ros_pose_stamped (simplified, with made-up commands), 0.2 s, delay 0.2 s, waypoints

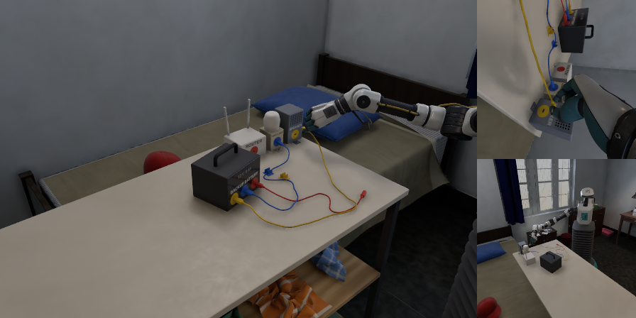R 578 -607 79, 53 -51 -68, 70 72 0, 1, tips 15 36 124, 16 60 125, 6 45 63, -10 43 56, -21 41 51. Base. Camera 673 795 767, 10 -86 -51, -99 -11 -1
pose: {position: {x: 0.5780, y: -0.6066, z: 0.0787}, orientation: {x: 0.346, y: 0.849, z: -0.149, w: 0.372}}
gripper: {position: 0.0013}
thumb: {thumb_x: 0.0151, thumb_y: 0.0360, thumb_z: 0.1236}
index: {index_x: 0.0157, index_y: 0.0598, index_z: 0.1251}
middle: {middle_x: 0.0064, middle_y: 0.0447, middle_z: 0.0633}
ring: {ring_x: -0.0098, ring_y: 0.0430, ring_z: 0.0560}
little: {little_x: -0.0215, little_y: 0.0413, little_z: 0.0513}
base: {forward: 0.0000, left: 0.0000, turn_left: 0.000}

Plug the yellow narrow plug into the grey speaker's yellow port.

pose: {position: {x: 0.5822, y: -0.6097, z: 0.0691}, orientation: {x: 0.346, y: 0.849, z: -0.149, w: 0.372}}
gripper: {position: 0.0000}
thumb: {thumb_x: 0.0156, thumb_y: 0.0432, thumb_z: 0.1215}
index: {index_x: 0.0167, index_y: 0.0533, index_z: 0.1231}
middle: {middle_x: 0.0069, middle_y: 0.0449, middle_z: 0.0637}
ring: {ring_x: -0.0100, ring_y: 0.0424, ring_z: 0.0567}
little: {little_x: -0.0215, little_y: 0.0419, little_z: 0.0508}
base: {forward: -0.0004, left: 0.0009, turn_left: -0.001}
